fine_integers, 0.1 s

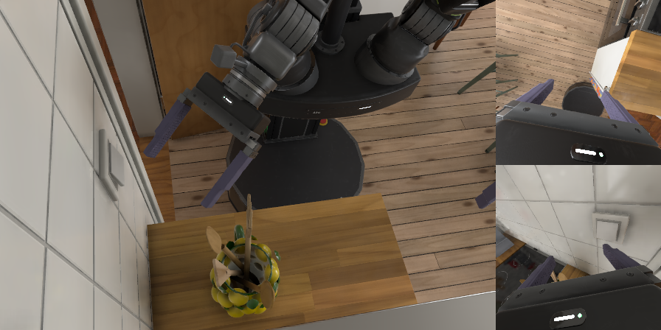R 503 -441 1261, 54 -68 -50, -78 -63 0, 110. L 549 199 1067, 0 0 -100, 0 -100 0, 110. Camera 792 -417 1834, -45 12 -89, 16 99 5
50280,-44118,126146,21630,-10375,12485,11000,54907,19891,106725,31414,5,-1,11000

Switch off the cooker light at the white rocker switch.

51576,-46628,124747,21626,-10369,12523,11000,54909,19855,106728,31418,3,3,11000
